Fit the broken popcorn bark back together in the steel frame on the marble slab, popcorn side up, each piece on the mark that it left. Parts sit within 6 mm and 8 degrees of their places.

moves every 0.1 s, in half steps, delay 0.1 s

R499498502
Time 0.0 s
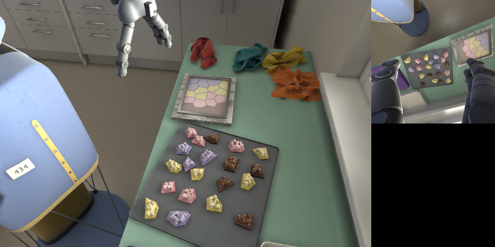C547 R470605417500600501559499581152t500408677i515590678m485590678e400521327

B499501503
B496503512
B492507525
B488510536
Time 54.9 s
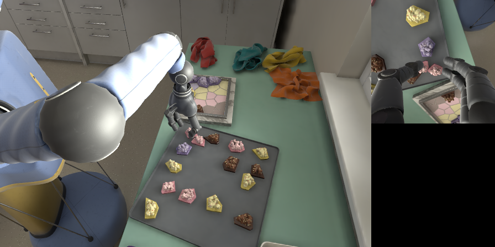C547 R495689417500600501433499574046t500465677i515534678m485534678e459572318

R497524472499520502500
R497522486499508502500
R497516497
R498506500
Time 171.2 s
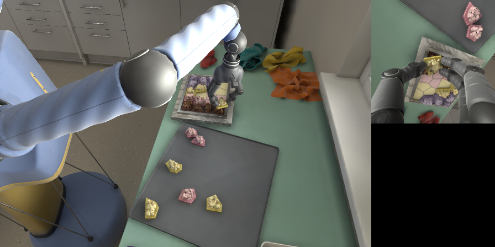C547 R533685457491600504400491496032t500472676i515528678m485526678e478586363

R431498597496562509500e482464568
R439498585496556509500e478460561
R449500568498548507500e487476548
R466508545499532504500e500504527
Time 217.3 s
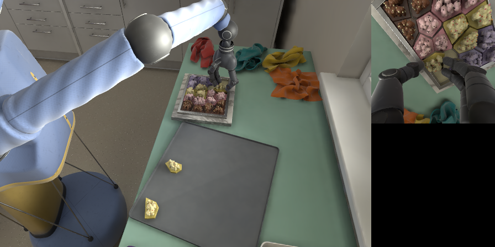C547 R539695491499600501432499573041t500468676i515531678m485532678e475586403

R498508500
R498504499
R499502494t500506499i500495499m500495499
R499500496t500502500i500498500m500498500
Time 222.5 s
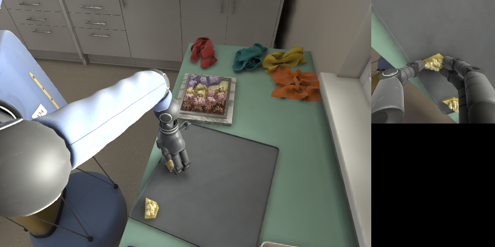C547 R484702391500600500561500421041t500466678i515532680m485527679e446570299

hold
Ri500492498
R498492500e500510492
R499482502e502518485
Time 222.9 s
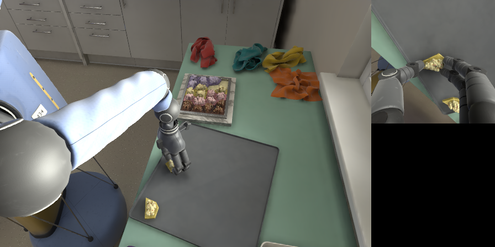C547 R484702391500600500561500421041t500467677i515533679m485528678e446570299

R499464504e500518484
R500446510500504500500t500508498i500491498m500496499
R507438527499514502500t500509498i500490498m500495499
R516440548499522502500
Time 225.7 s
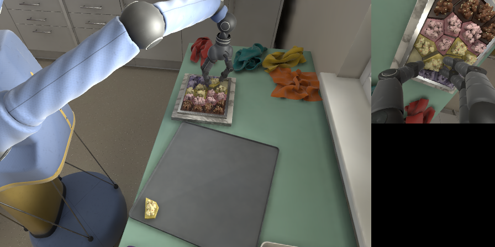C547 R531691499488599496405487473041t500467677i515533679m485528678e469584419

hold
R500498498503504503500t500509498i500491498m500496499
R503498495504508509500m500495499e504512507
R503504495
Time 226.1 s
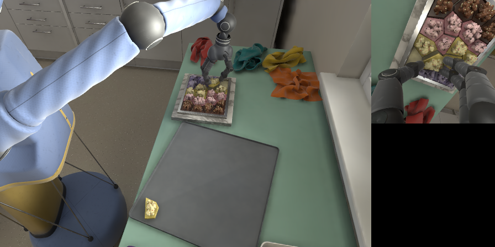C547 R531691499487599497404487474041t500467677i515533679m485528678e469585418

R498510500t500508498m500496499e500508510
R496516501t500507498i500492498m500498499e502510508
R498518499500500500500e505516505
R498514499
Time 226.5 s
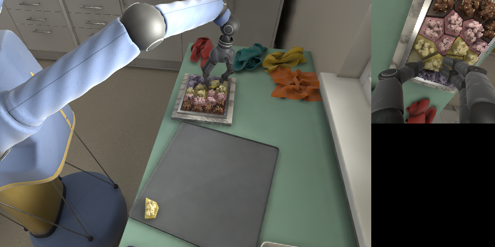C547 R532694499484599498404484476041t500467677i515533679m485528678e469586419

R498510500t500505499i500494499
Rt500502500i500498500m500499500
R496498501t500499500i500501500m500501500
R496492501t500498500i500502500m500502500
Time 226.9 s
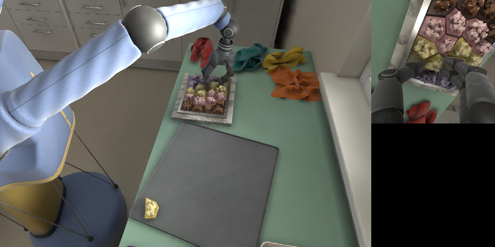C547 R532696499483599499404483476041t500467677i515533679m485528678e470587419

R496484499t500497500i500503500m500504500
R495470495500502500500m500503500
R493462489500506500500t500505500i500494499m500499500
R487470472498516499500t500504499i500496499
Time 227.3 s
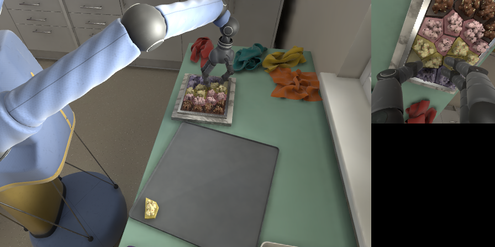C547 R531693498483599499404484477047t500464677i515536679m485532678e469585418

R478484452496528499500t500503500i500496499
R467492426493542498500t500502500i500498500e515472410
R460496405491554496500t500505499i500496499m500497499e515472385
R453496394491562496500t500501500i500499500m500499500e523492367
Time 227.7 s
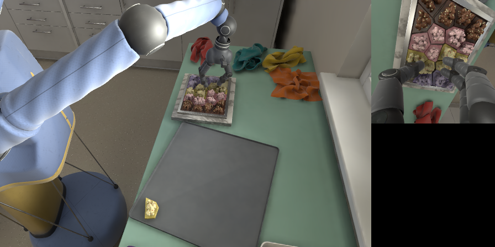C547 R527689488485599499401485498040t500468677i515531678m485530678e471579403

R453498392491564498500i500499500e522506365
R452498388491566498500m500501501e514510365
R449498385491568496500e502506368
R448496379491572496500e478474378
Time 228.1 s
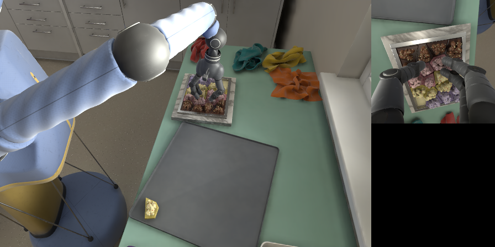C547 R516689464488599500412490546037t500470676i515530678m485529678e474578371

R445496378491574498500e462454386
R442496374491576498500e465478377
R447498375491574498500e474508370
R449498375493574498500e468516370
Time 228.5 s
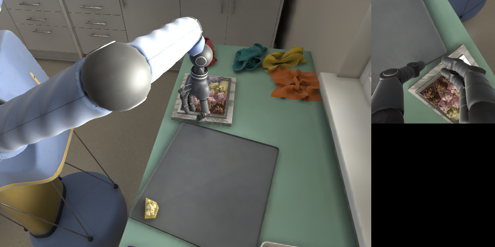C547 R504689437492600500450496587037t500470676i515529678m485529678e467571342

R447498375493574498500e448490381
R445498376493574498500e439488385
R445494378495574497500e439506379
R446498373495576497500e435524372
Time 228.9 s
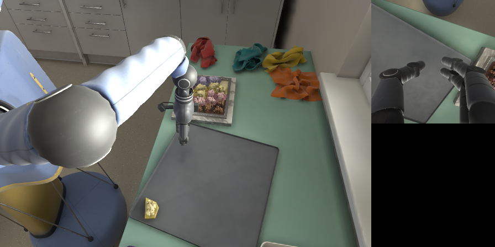C547 R492689409494600500505500600037t500470676i515529678m485529678e456571314

R447498375496574499500e431530377
R446498373496576499500e422536377
R447496377495574497500e417538382
R448498381497572497500e411544388
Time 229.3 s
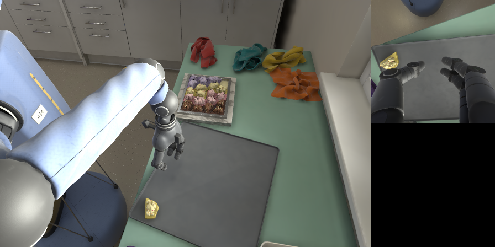C547 R480689381497600501559501581037t500470676i515529678m485529678e439577285

R453500392498566499500e416550401
R460508413496554501500e429532429
R472518437496540499500e443512454
R482522459498526499500e461514468
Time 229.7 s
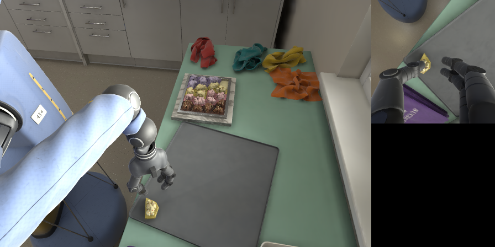C547 R469690358499600502590500543037t500470676i515529678m485529678e420586264

R491522480498512500500
R496518493498504500500
R498510499
R496502501
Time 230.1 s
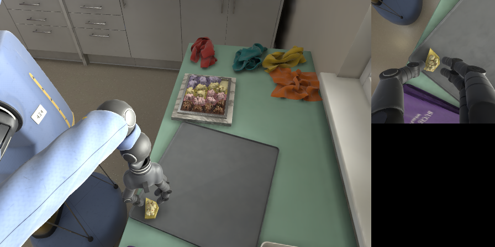C547 R467696351500600501595500531037t500470676i515529678m485529678e415588260

hold
R499498502
hold
hold
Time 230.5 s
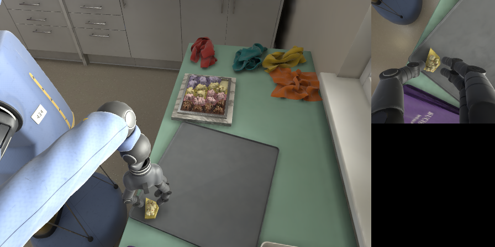C547 R467696351500600500595500531037t500470676i515529678m485529678e415589259

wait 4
R499496502
hold
hold
R497498503
R497504505
R497510505500502500500
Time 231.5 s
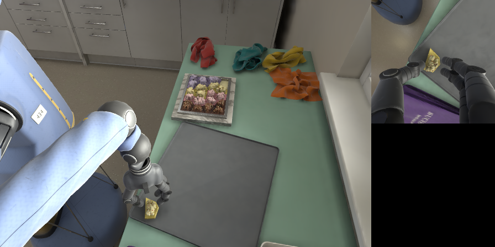C547 R467696352500600500595500531037t500470676i515529678m485529678e415588260

R499516502
R499518502
R499514502
R498508500t500504500i500496500m500496500
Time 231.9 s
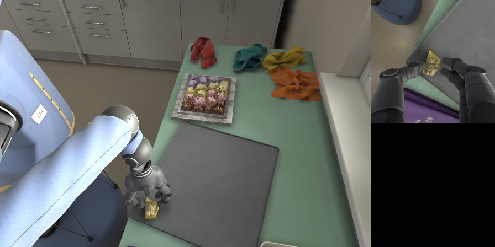C547 R467701352500600500595500530037t500470676i515529678m485529678e417590260

R498502500t500505500m500495500
Ri500496500m500495500
Rt500505500i500496500m500495500
Rt500505500i500496500m500495500
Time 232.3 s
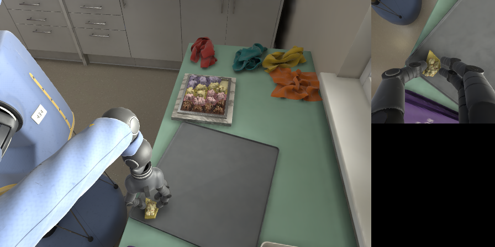C547 R467702352500600501595500530029t500474676i515525678m485525678e417591260

Rt500499500i500496500m500499500
Ri500496500m500500499
Ri500496500
Ri500496501
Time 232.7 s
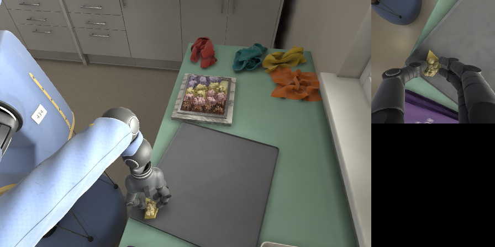C547 R467702352500600501595500530026t500474677i515520678m485525678e417591260

Ri500496500
Ri500495500
Ri500494500
Ri500495500
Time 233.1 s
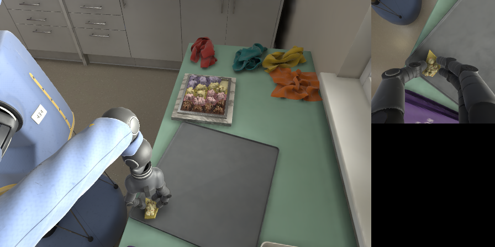C547 R467702352500600501595500530024t500473677i515515678m485525678e417591260

Ri500498500
Rt500504499i500499499m500498500
Ri500499499
hold
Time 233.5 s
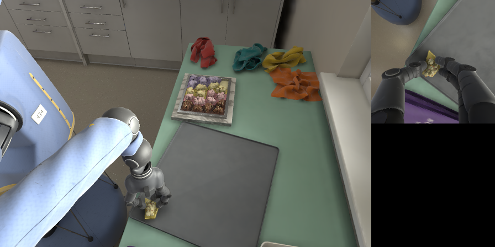C547 R467702352500600501595500530022t500474676i515513678m485524678e417591260

R499492502t500504499i500497499m500497499
R499484502t500505499m500496499
R499466504500498500500i500496499e487486499
R500448510500496500500t500505499m500495499e487474505
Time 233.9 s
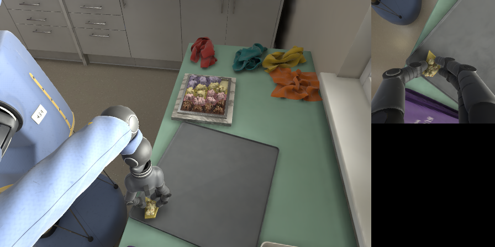C547 R467699352500600501595500530021t500475676i515513678m485524678e417590260

R508438525500488500500t500506498
R516440539498480500500i500496498m500494498
R527454561499468502500
R539472583499456502500t500506498i500495498e559452572
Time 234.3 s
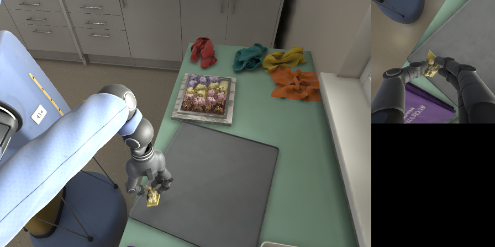C547 R470687358500600500591500541020t500476676i515512678m485523678e417582264

R547488600500446502500t500507498e572452591
R550496611501440504500t500508497m500493498e580462600
R553498617500438502500e582470606
R553498617502438501500e574476607
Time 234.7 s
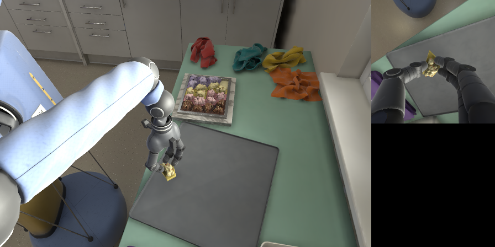C547 R481685381497600499566503575019t500476676i515512678m485523678e434571285

R554496619503436503500e568480609
R556498618503434503500e565486614
R556500618504436501500e557488614
R556498618504436501500e549490616
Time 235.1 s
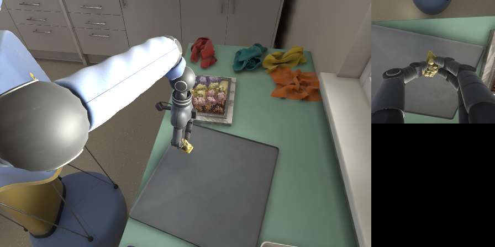C547 R494685406495600498522503597019t500476676i515512678m485523678e450565312

R554498619505436503500e544494621
R556496618505436503500e539496624
R556496618504436501500e533498626
R555498614504438501500e525500628
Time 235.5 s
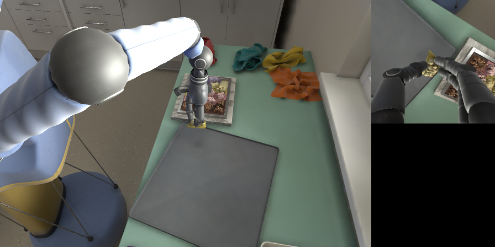C547 R507685432492600497473500596019t500476676i515512678m485523678e460562340

R555498614505438503500e518502632
R555498616505436503500e513506635
R555498616507436502500e505510639
R555498616507438502500
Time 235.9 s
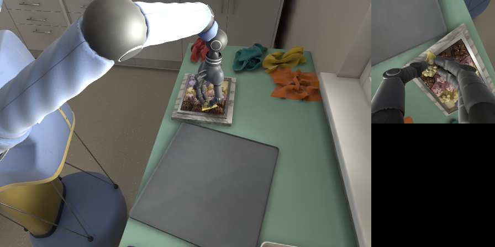C547 R520685458490599497431496572019t500476676i515512678m485523678e465561371

R554498612506440501500e504536635
R554498610506440501500e515564628
R553498604507444502500e516580624
R547500598505448503500e507586628
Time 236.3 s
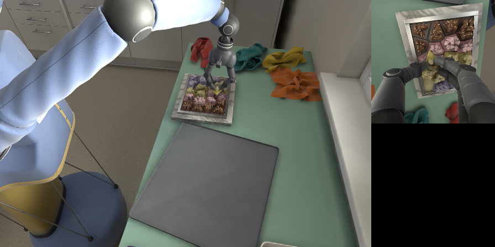C547 R533685482489599496406491533019t500476676i515512678m485523678e466569402

R540500587504454501500e493576629
R532502572504462501500
R522504548502472500500
R509504520
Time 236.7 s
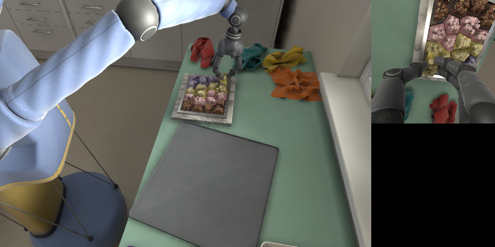C547 R542686500487599496401487500019t500476676i515512678m485523678e464584429

R502500501501498498500
hold
hold
hold
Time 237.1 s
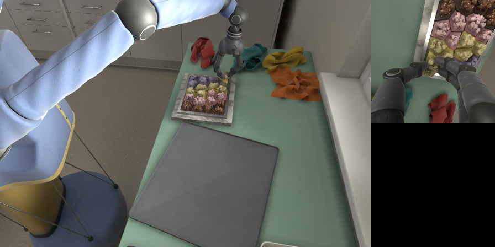C547 R543686502488599496401488497019t500476676i515512678m485523678e463586434

hold
hold
R499498496
R499498494
R497498497
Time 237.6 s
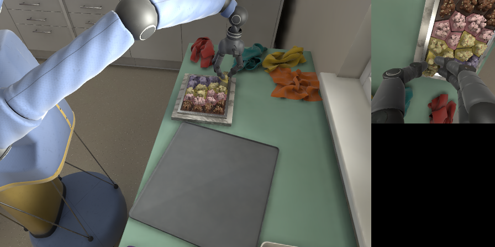C547 R543686501488599496401488497019t500476676i515512678m485523678e463586433

hold
hold
R498510500499498496500
R499522502499496494500
R499524502499496494500
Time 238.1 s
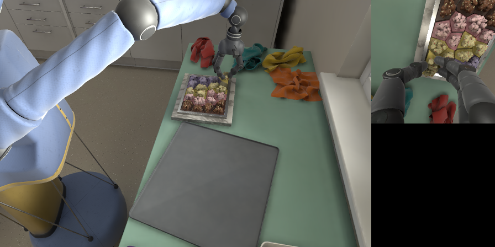C547 R543687501489599495401489497019t500476676i515512678m485523678e463586432

R499516502
R496506501501498498500
Rt500507498i500496499m500492498
R498496499500500498500
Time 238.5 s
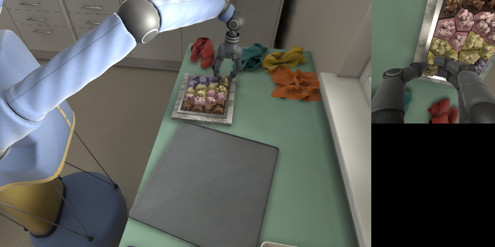C547 R543692502492600495400492494019t500476676i515512678m485523678e465587431

R498496500
R498498500
R498502500
R498508500500502500500
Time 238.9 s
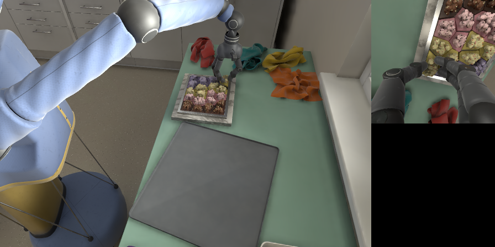C547 R543692502493600495400492494019t500476676i515512678m485523678e464586431

R498512500
R498514500
R498512500
R498508499498500500500t500506498i500498499m500494498
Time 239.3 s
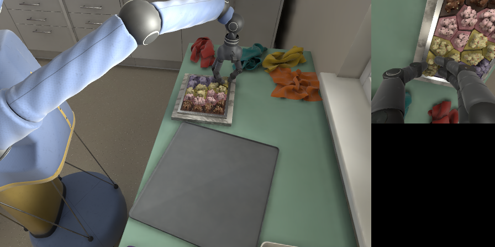C547 R543694502493600495400492495019t500476676i515512678m485523678e465588431

Rt500502500i500499500m500498500
R496500499500500500500t500499500i500501500m500501500
R496496499t500498500i500502500m500502500
R498490499t500497500i500504500m500503500
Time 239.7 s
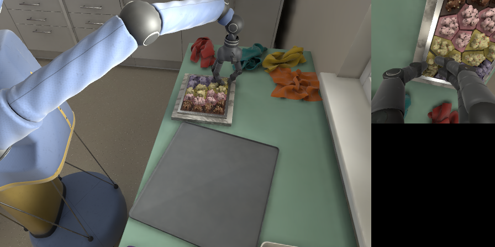C547 R543696502492600494400492495021t500475677i515512678m485524678e465589431

R497476495t500496500i500504500m500504500
R495460489t500497500i500509500
R490440469t500490500i500519500m500510500
R485428448502500500500t500483500i500525500m500518500
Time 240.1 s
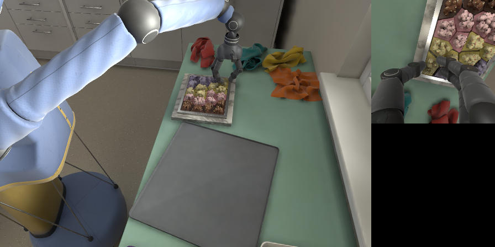C547 R543691501492600494400492495029t500471677i515517678m485527678e464586430

R478422419501500498500t500476500i500528500m500524500
R472428396501500498500t500475500i500527500m500525500
R469442382t500485500m500515500e495428371
R467458374502500500500e492438366
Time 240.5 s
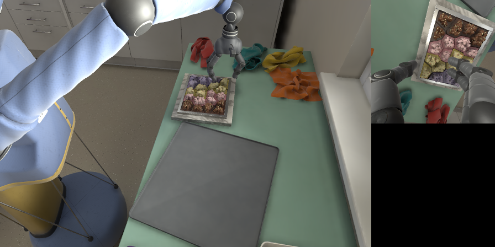C547 R538675484495600495400495495081t500447677i515549678m485551679e464569408

R465474373502500500500e495456361
R464486369502500500500e494468359
R466494368502500500500e489478363
R465498366500500500500e483484366
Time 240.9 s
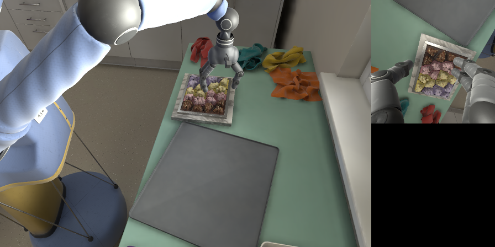C547 R531669456497600497400497495095t500440677i515558678m485558679e461557375

R463496367500500500500e476488370
R464496369501500498500e470492371
R466498381e468496386
R471498390500502500500e467500399
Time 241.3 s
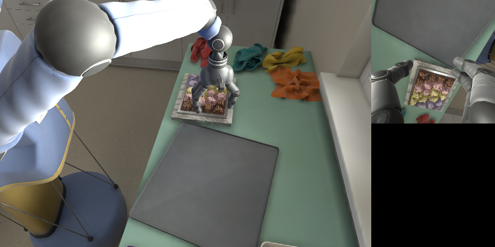C547 R523669427499600499400499495095t500440677i515558678m485558679e454553344

R477498417500500500500e474502426
R483498438
R488496466498500500500
R493498487
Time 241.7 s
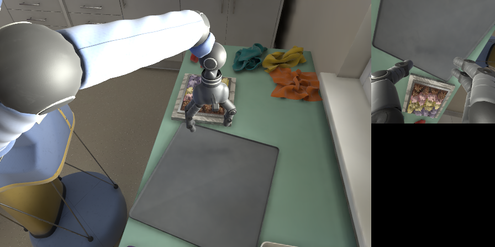C547 R517669407500600500400500495095t500440677i515558678m485558679e447552325

R497498497
hold
hold
hold
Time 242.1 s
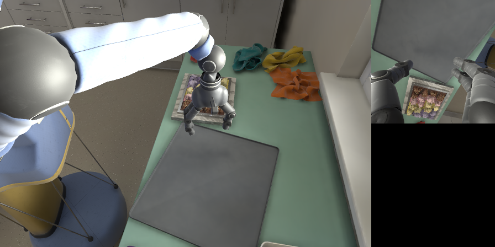C547 R516669404500600500400500495095t500440677i515558678m485558679e446552324

hold
hold
R497496505
R498496507
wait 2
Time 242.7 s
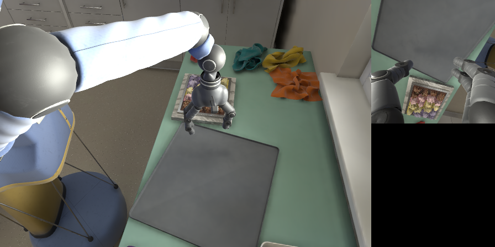C547 R516669405500600500400500495095t500440677i515558678m485558679e446552324

hold
hold
hold
hold
